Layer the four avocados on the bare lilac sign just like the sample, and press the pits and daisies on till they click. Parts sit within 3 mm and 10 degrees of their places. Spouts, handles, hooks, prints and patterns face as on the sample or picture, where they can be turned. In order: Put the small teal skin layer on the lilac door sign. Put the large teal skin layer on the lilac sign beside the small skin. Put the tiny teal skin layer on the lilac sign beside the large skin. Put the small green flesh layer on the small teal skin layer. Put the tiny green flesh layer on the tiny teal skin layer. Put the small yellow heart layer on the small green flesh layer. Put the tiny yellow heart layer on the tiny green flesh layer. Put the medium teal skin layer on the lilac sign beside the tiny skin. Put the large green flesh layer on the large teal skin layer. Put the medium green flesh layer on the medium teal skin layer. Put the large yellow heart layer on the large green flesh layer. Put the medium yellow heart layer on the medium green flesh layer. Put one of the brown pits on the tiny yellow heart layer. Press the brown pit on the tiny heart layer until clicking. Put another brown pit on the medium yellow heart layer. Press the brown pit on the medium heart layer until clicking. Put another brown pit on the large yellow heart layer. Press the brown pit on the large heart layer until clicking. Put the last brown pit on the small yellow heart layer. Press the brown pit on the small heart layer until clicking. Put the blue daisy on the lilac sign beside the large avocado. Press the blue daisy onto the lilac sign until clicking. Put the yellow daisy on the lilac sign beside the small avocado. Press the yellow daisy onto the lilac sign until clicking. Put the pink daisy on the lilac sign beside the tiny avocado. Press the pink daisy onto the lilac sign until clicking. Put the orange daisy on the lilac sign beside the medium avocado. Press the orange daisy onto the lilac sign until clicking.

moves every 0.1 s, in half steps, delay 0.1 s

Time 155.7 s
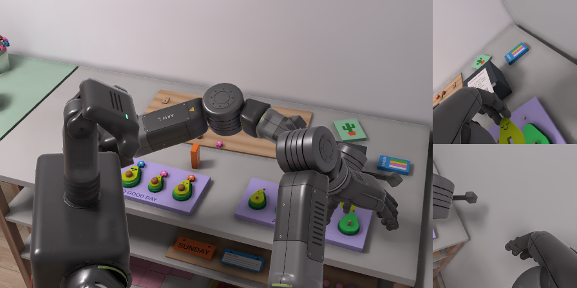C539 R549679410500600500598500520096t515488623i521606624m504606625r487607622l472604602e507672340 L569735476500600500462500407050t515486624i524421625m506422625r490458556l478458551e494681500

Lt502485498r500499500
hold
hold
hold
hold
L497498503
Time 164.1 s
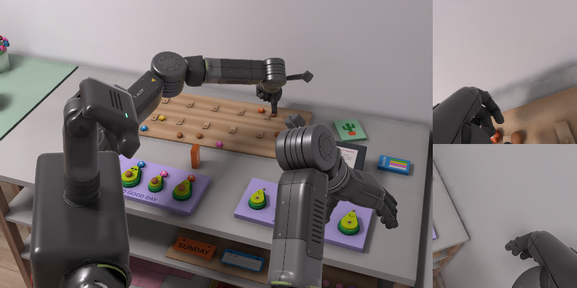C539 R549679410500600500598500521096t515488623i521606624m504606625r487607622l472604602e507672340 L534752598500600500499500400015t517474606i517432608m506456574r490460566l479461560e457691555

hold
hold
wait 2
L500496494
hold
hold
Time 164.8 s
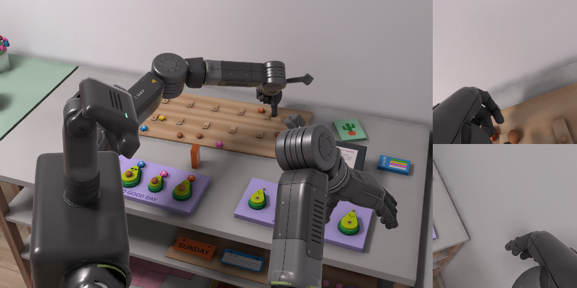C539 R549679410500600500598500521096t515488623i521606624m504606625r487607622l472604602e507672340 L534754598500600500499500400015t517474606i517432608m506456574r490460566l479461560e457691555

hold
L498504499500514500500
L498514501500526500500
L497520503500526500500
L496520501500518500500
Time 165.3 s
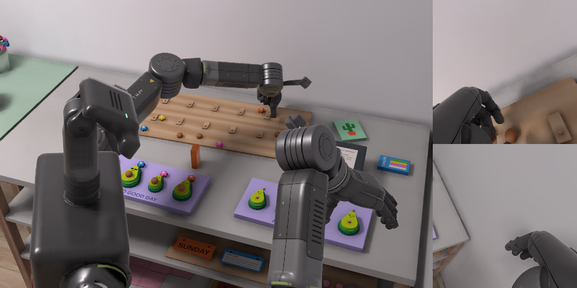C539 R549679410500600500598500521096t515488623i521606624m504606625r487607622l472604602e507672340 L534756598500600500488500401015t517474606i517432608m506456574r490460566l479461560e455692556

L498518499500510500500
L498516499
hold
hold
hold
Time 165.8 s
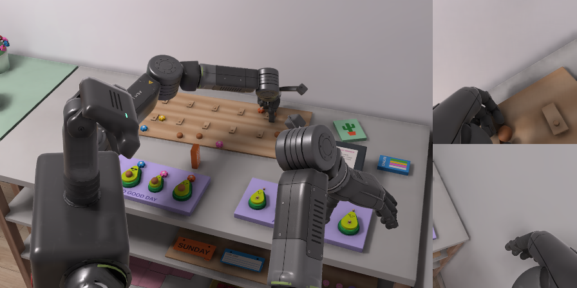C539 R549679410500600500598500521096t515488623i521606624m504606625r487607622l472604602e507672340 L534760598500600500482500402015t517474606i517432608m506456574r490460566l479461560e453694557

Lt501495500i501505500
hold
Li500505500
Lt500498500i500505500
Li500505500
Lt500503500i500501500
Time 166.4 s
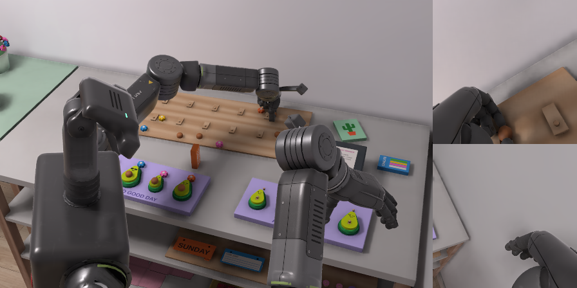C539 R549679410500600500598500521096t515488623i521606624m504606625r487607622l472604602e507672340 L534760598500600500482500402007t518469607i518438608m506456574r490460566l479461560e453694557

Lt500499498i500502498m500500499r500500499l500500499
L499498498t500495497i501504497m500500497r500500497l500500497
Lt500493497i501506496l501500497
Lt500495498i501506497m500500497r500500497
Lt501494498i502508497m500500497r500500497l501499498
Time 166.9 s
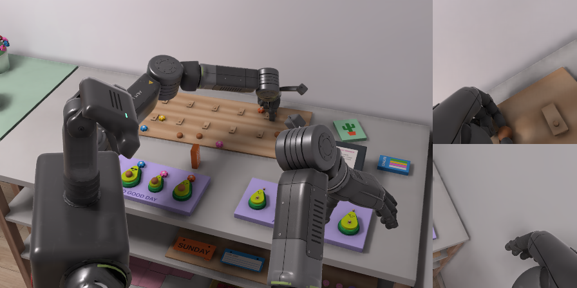C539 R549679410500600500598500521096t515488623i521606624m504606625r487607622l472604602e507672340 L534760598500600500482500402006t518469605i518439607m506456572r490460564l479461557e453694557

Lt500495498i501507497m500500497r500500497l500500498
Lt500498499i501505498m500500497r500500497l500500498
Lt500499499m500500497r500500497l500500498
Li501505498m500500497r500499498l500499498
hold
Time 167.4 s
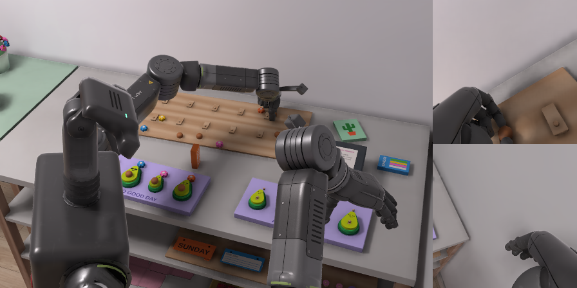C539 R549679410500600500598500521096t515488623i521606624m504606625r487607622l472604602e507672340 L534760598500600500482500402006t518468606i518439608m506456567r490460559l479460554e453694557

Lm500499499l500499499
Lr499499499
hold
L498500499
hold
Lr500499500
Lt500498499i501506497m500500499r500499499
L499496498t500497499i501507497m500500498l500500499
L499482498t500496498i501508496r500499498
L499460498t500495498
L498430494499502498500t500496498i501507497m500500499l500499499e492468502
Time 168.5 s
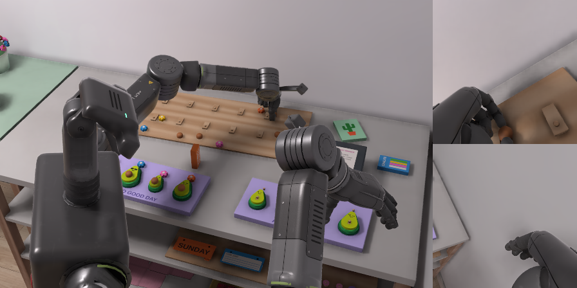C539 R549679410500600500598500521096t515488623i521606624m504606625r487607622l472604602e507672340 L534759598499600500482500402006t518469606i518439608m506455564r490458557l478459552e453694557

L500408485500504500500t500497498i501506497
L503404460500512500500t500499499i501504498
L508418433500520500500m500500501r500500501l501501501
L512450409500526500500t499498499
L516474394500530500500t499497498i501505497e488482501
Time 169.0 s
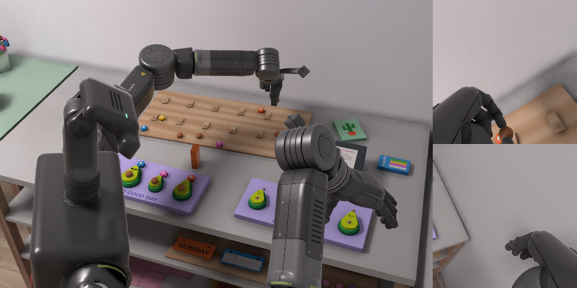C539 R549679410500600500598500521096t515488623i521606624m504606625r487607622l472604602e507672340 L535740592500600500474500403006t518469607i518439608m506455563r490457556l478458551e449686558

L516492385500534500500i501506497r500500499e494486500
L517494385500534500500t500496498m500500499l500499499
L516498385498534501500i501507497
L517500385498534501500i501506497r500499499
L517498385500534500500t500497498e518492491
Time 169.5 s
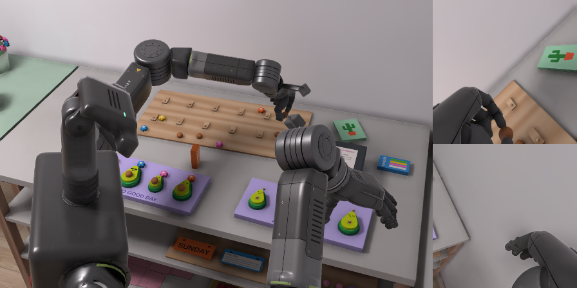C539 R549679410500600500598500521096t515488623i521606624m504606625r487607622l472604602e507671339 L539737564500600500449500414006t518469607i518439608m506455563r490458556l478458551e448683558

L517498385500534500500t500499498i501504498e523490487
L516496385500534500500m500500501r500501501l501501501e527488484
L517494385498536501500t499499499m500500502e534490480
L516496385498534501500r500501502e537490477
L516500387498534501500e540490474
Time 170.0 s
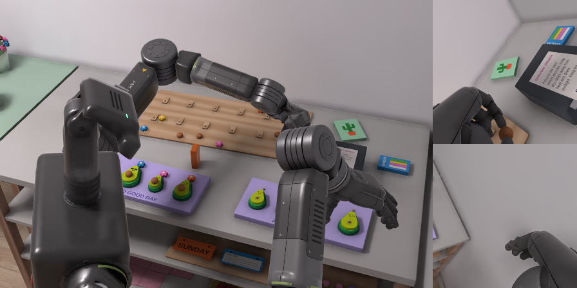C539 R549679410500600500598500521096t515488623i521606624m504606625r487607622l472604602e507672340 L544737535500600501425500434007t518469606i518439608m506455564r490458557l478459552e454680555

L517498385500534500500
L516498387500534500500
L516496385499534498500
L514498388498534499500e545494462
L514500394498532501500
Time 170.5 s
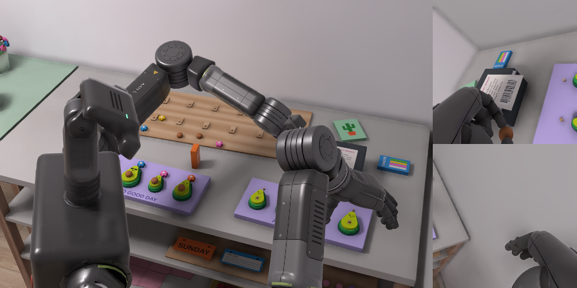C539 R549679410500600500598500520096t515488623i521606624m504606625r487607622l472604602e507672340 L548737507500600500409500459007t518469607i518439608m506455565r490458558l479459552e464679547

L514504403500530500500
L511516420500524500500
L508520440499518498500
L505522465499512498500
L500520484
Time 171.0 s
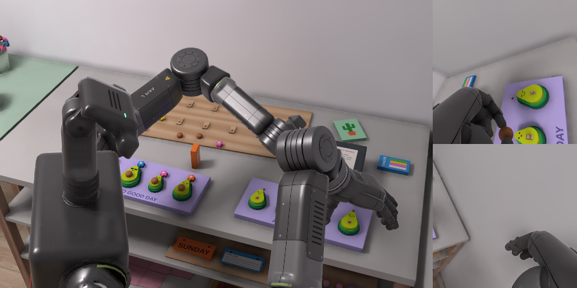C539 R549679410500600500598500520096t515488623i521606624m504606625r487607622l472604602e507671339 L551740484500600500402500481007t518469607i518439608m506455565r490458558l479459552e474679538

L499512496e505504496
L498504499498500501500e501496498
hold
hold
hold
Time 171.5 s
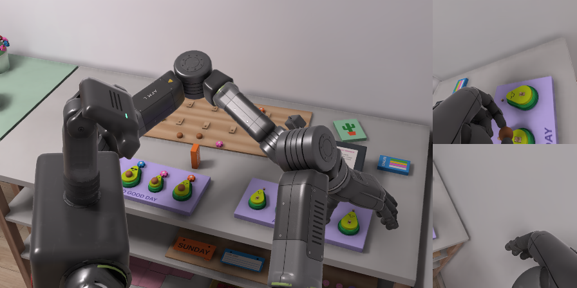C539 R549679410500600500598500521096t515488623i521606624m504606625r487607622l472604602e507672340 L552743482500600500401500484007t518469607i518439608m506455565r490458558l479459552e475680537

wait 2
L499498502
L497498505
hold
L498498501
hold
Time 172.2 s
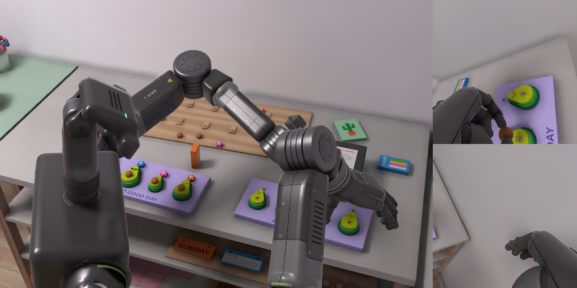C539 R549679410500600500598500521096t515488623i521606624m504606625r487607622l472604602e507672340 L551743482500600500401500484007t518469607i518439608m506455565r490458558l479459552e475680538

hold
L498510501
L498522501
L498530501
L500526500
L500518500
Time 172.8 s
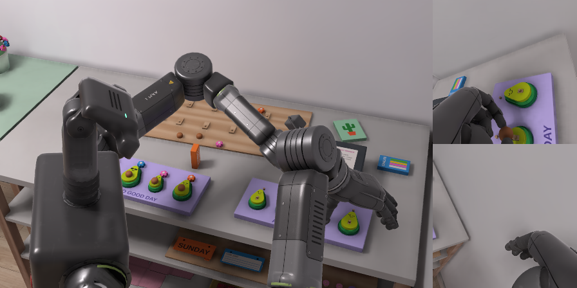C539 R549679410500600500598500521096t515488623i521606624m504606625r487607622l472604602e507672340 L552747482500600500401500484007t518469607i518439608m506455565r490458558l479459552e476682538

L498512501
L498508501
L498506501
L498504501
L498506501
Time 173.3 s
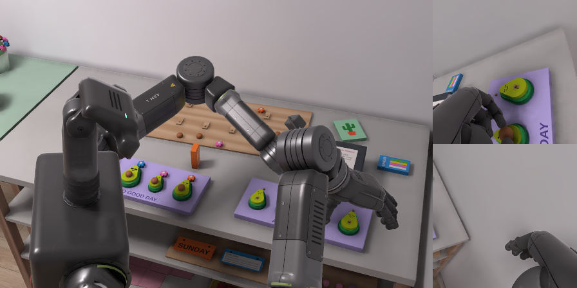C539 R549679410500600500598500521096t515488623i521606624m504606625r487607622l472604602e507672340 L552751482500600500401500484007t518469607i518439608m506455565r490458558l479459552e476685537

hold
hold
Lt500498499i500503499
Lt500499500i500501500
Lt500501500i500499500
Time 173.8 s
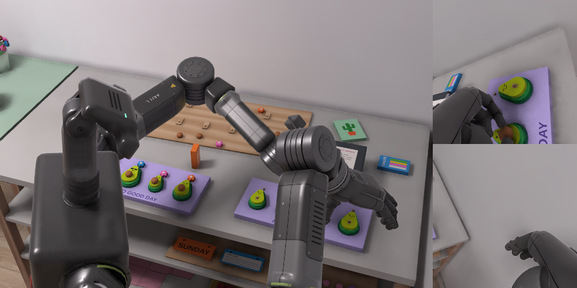C539 R549679410500600500598500521096t515488623i521606624m504606625r487607622l472604602e507672340 L552752482500600500401500484007t518469606i518439608m506455565r490458558l479459552e476685537

Lt500502500i500499500
Lt500503500i500498500
Li500498500
Lt500502500
Lt499500500i500498500m500501502r500500502l500501502
Lm500501505r500501505
L498488501i499499500m500501507l500501505
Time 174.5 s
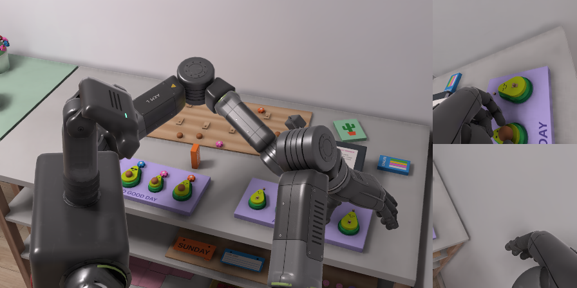C539 R549679410500600500598500521096t515488623i521606624m504606625r487607622l472604602e507672340 L552752482500600500401500484011t518472606i518436608m506456566r490458559l478460553e476685537

L498480501m500500506r500500503
L498478501m500500504r500500502l501501504
L496484499r500500502
L498490501l500500502
L498494501m500500501r500500502l500500501
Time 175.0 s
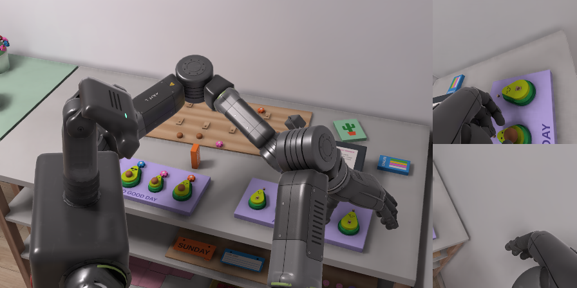C539 R549679410500600500598500521096t515488623i521606624m504606625r487607622l472604602e507672340 L552748482500600500401500484011t517472607i517435608m506457573r490459564l479461558e476684538

Lr500501501
Lt500497500i500503500r500501501
Lt500495500i500505500
Li501505500
Li501505500
Lt500498500i500505500
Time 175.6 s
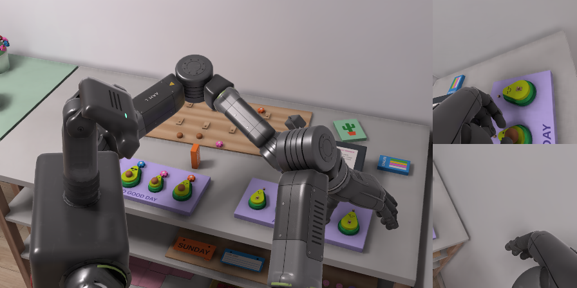C539 R549679410500600500598500521096t515488623i521606624m504606625r487607622l472604602e507672340 L552748483500600500401500484004t517467607i518439608m506457574r490460566l479461559e476684538

Li500505500
Lt500498500i500505500
Lt500497500i501506500
Lt501497500
Lt500496500
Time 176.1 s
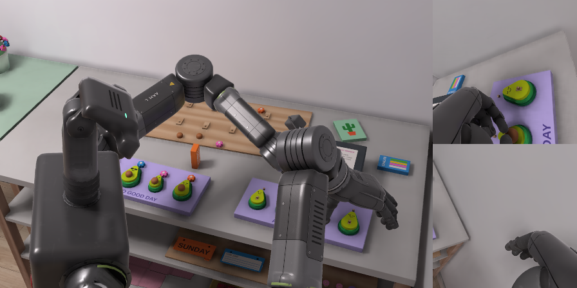C539 R549679410500600500598500521096t515488623i521606624m504606625r487607622l472604602e507672340 L552748483500600500401500484000t517464607i519447609m506457574r490460566l479461559e476684538

Li500501499
L498504501t500496499
L498512501t500495499
L498516501t501498498i501503498
L498518499t501492495i502509495m500500498r500500498l500500498e507504494
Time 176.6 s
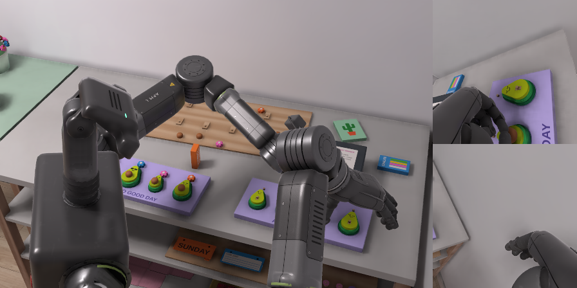C539 R549679410500600500598500521096t515488623i521606624m504606625r487607622l472604602e507672340 L552749483500600500401500484000t517460606i519448607m506457574r490460566l479461559e476684538

L498524499t502485490i503515490m500500497r500500497l501500497
L496526499t503481488i504518488m500500497
Lm500500497r500500497l501499497
L496524501m500500497r500500497
Lm500500497l500500498
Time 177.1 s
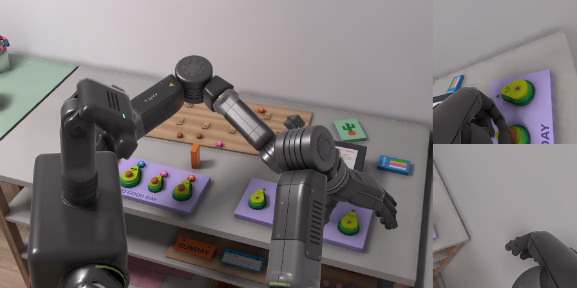C539 R549679410500600500598500521096t515488623i521606624m504606625r487607622l472604602e508672340 L552750482501600499401501484000t517460605i520450606m506457570r490460562l479460556e476684537

Lm500500497r500500497l500500498
Lm500500497l500500498
L496516501t503484490i503514490m500500499
L494500502t502495497i501503497m500500502r500500502l500500502
L493472512t500508501i498488501m500500504r500500504l500501503
L491440527502496501500t500511501i498483502
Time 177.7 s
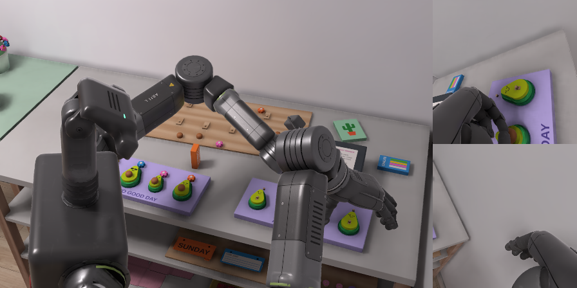C539 R549680410500600500598500520096t515488623i521606624m504606625r487607622l472604602e508672340 L552750483500600499401500484000t517460605i520449606m507456567r491460559l479460553e476684538

L486424552502494499500t500506502i499492502m500500503l500500502e465464524
L479440579500490500500t500507501i499494501r500500502l500500502e447474542
L476466600500488500500t500506501i499496500m500500504e439492550
L477488610500488500500r500500502l500500502e437504551
L478496612500488500500r500500502
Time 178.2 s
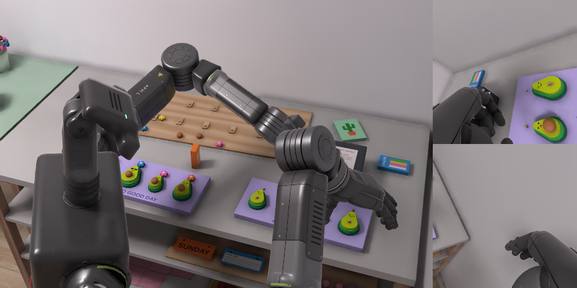C539 R549679410500600500598500520096t515488623i521606624m504606625r487607622l472604602e507672339 L549737497500600500403500477010t518471606i518435608m507457572r491460564l478461557e466679546

L477500610500488500500l500500502
L477496608500488500500
L475498609500488500500
L475498611500488500500e446510528
L477500608500488500500
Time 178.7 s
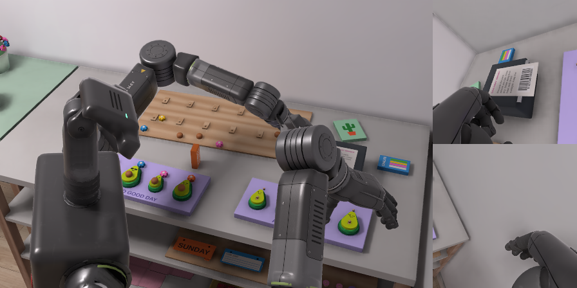C539 R549679410500600500598500521096t515488623i521606624m504606625r487607622l472604602e507672340 L543737526500600500405500468014t518474607i517432608m507457574r491460566l478461560e450683557

L478496608502486499500
L477500608502486501500
L477500608500488500500
L477506608500488500500e464510512
L480518597500490500500
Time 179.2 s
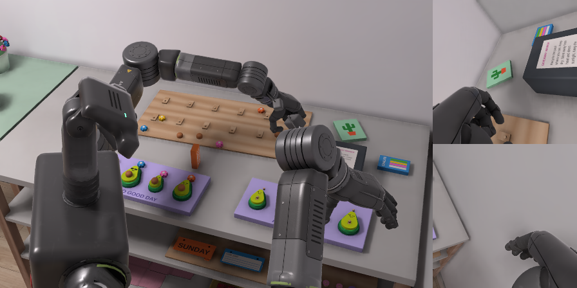C539 R549679410500600500598500521096t515488623i521606624m504606625r487607622l472604602e507672340 L538737554500600500410500457014t518474607i517432608m507457574r491460566l478461560e438686562

L483540580502490499500
L486556554
L492562529502496499500
L497550511
L499536502
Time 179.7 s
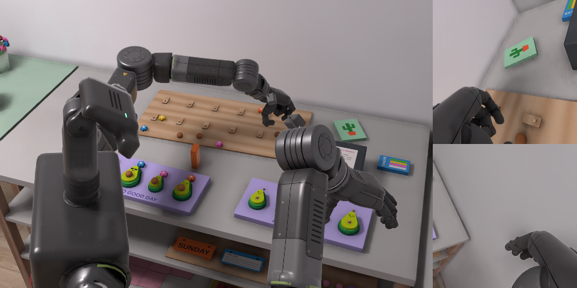C539 R549679410500600500598500521096t515488623i521606624m504606625r487607622l472604602e507672340 L534748572500600500413500451014t518474607i517432608m507457574r491460566l478461560e434691564

L498520499
hold
hold
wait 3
L499496496
L501496496
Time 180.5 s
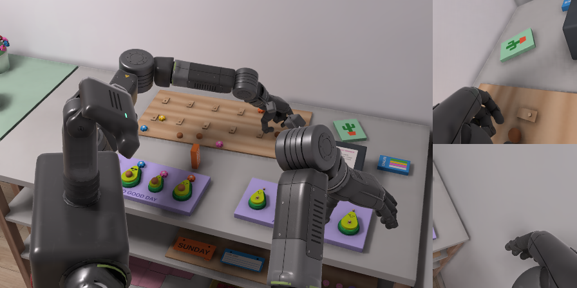C539 R549679410500600500598500520096t515488623i521606624m504606625r487607622l472604602e507672340 L534754573500600500413500451014t518474607i517432608m507457574r491460566l478461560e435692564

hold
L499496496
hold
hold
L500506500
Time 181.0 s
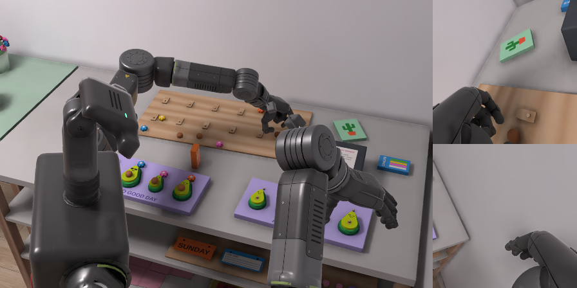C539 R549679410500600500598500521096t515488623i521606624m504606625r487607622l472604602e507672340 L534754572500600500413500451014t518474607i517432608m507457574r491460566l478461560e435692564

L502518499
L502522499
L501518498
L501516498e508498498
L499514498
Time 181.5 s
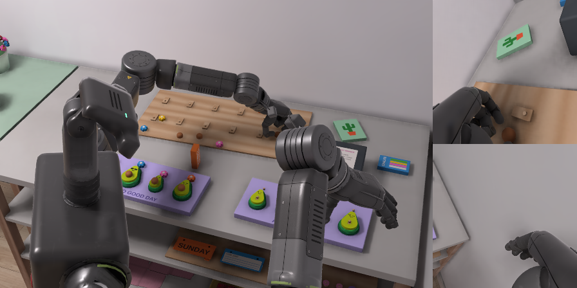C539 R549679410500600500598500521096t515488623i521606624m504606625r487607622l472604602e507672340 L535758572500600500413500451014t518474607i517432608m507457574r491460566l478461560e436693564

L499506498
hold
hold
Lt500497500i500503500
Lt500495500i501505500
hold
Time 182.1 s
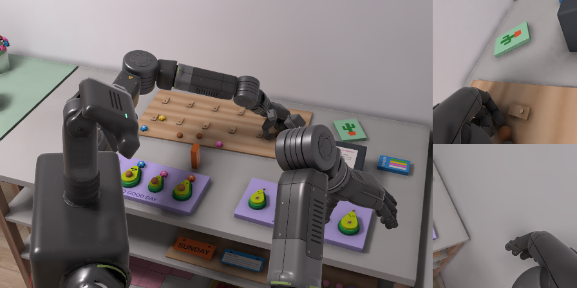C539 R549679410500600500598500521096t515488623i521606624m504606625r487607622l472604602e507672340 L535760572500600500413500451012t518473607i517434608m507457574r491460566l478461560e437693563

Li501505500
Li500505500
Lt500503500i500501500
Lt500499498i500502498m500500499r499500499l501500499
Lt500495497i501504497m500500497r500500497l501500497
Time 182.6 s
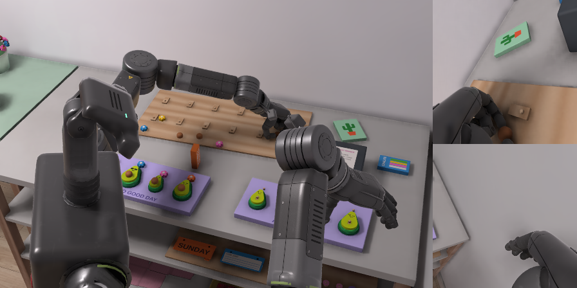C539 R549679410500600500598500521096t515488623i521606624m504606625r487607622l472604602e507672340 L535760572500600500413500451008t517471607i518438608m507457574r491460566l478461560e437693563

Lt501493497i501506497
Li501505498m500500497r500500497l501500497
Lt501493497i501508497m500500497r500500497l501499497
Lm500500497
Lt500493497m500500497r500500497l500500498
